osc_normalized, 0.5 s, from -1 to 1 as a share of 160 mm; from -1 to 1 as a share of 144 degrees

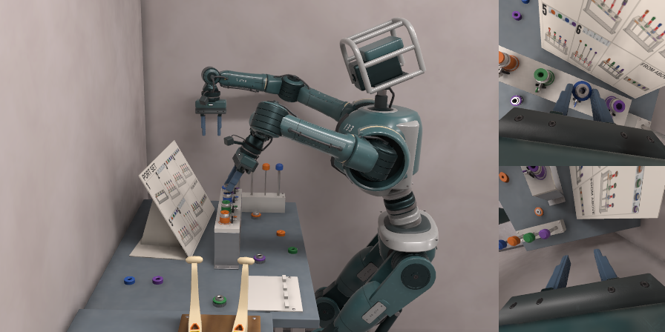R 607 -243 1048, -1 0 -100, 99 14 -1, 45. L 490 27 940, 47 15 -87, 31 -95 0, 34. Base. Camera 189 1678 1525, 14 -95 -29, -99 -15 2

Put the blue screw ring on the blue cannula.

[0.000, 0.000, 0.000, 0.000, 0.000, 0.000, 0.18, 0.000, 0.000, -0.065, 0.000, 0.000, 0.000, 0.58, 0.000, 0.000, 0.000]
